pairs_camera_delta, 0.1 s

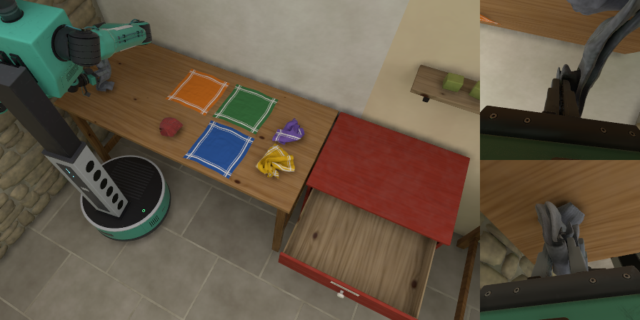R -794 -567 2042, -21 64 74, 76 58 -28, 22. L -793 -521 2046, 62 -51 60, -78 -49 39, 4. Base. Camera 2385, -4 -52 -85

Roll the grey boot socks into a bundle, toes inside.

R: position x=+1 y=+1 z=+0 rotation rx=-0.1 ry=+0.0 rz=+0.0 grip=+17 | L: position x=-1 y=-1 z=+1 rotation rx=+0.0 ry=-0.1 rz=-0.2 grip=-3 | base forward=+0 left=+0 turn_left=+0.0
